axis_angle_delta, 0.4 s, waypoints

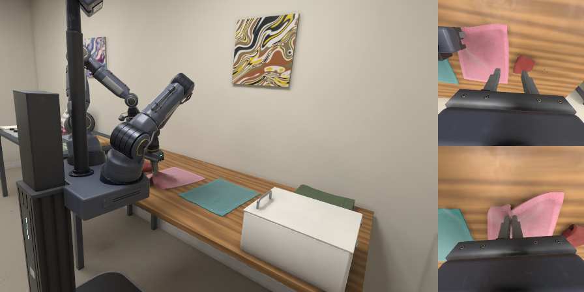R 351 10 93, 14 1 -99, -9 100 0, 5. L 375 188 242, 21 0 -98, -3 100 0, 46. Base. Camera -452 -973 550, 79 56 -23, 59 -80 8

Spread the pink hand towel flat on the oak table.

right position: 0.1 0.0 0.3; rotation: 0.62 -0.30 0.73 0.6
left position: 0.0 0.0 -0.1
base: 0.0 -0.1 0.0
